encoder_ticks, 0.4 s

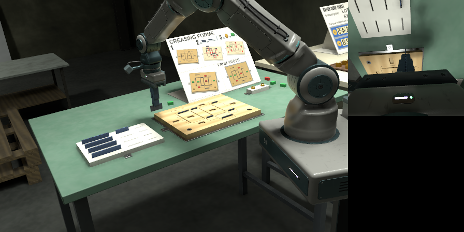R joints 9 41 -42 95 32 57 -83, 489 -330 90, 1 0 -100, 36 -93 0, 1. Torso joints 518. Base. Camera 554 858 517, -10 -92 -38, -98 15 -10
2151,2512,1573,3126,2410,2695,1104,1,518,0,0,2048

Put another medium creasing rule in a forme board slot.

2248,2503,1567,3175,2420,2662,974,0,518,0,0,2048
